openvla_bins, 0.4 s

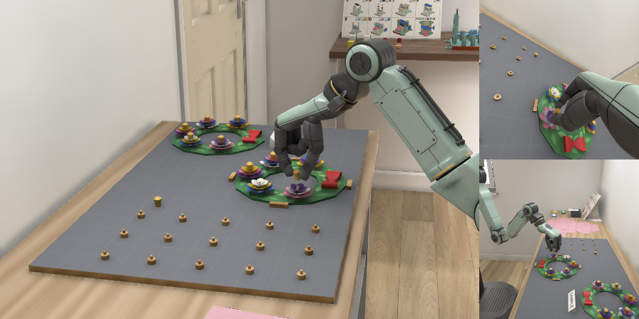R 112 20 1289, -1 93 38, -82 -22 53, 2, tips 20 42 148, 21 74 150, 8 53 87, -13 48 78. Camera 550, -3 -94 -35

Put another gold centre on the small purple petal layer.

130 132 129 128 128 128 2 128 128 128 128 128 128 128 128 128 128 128 128
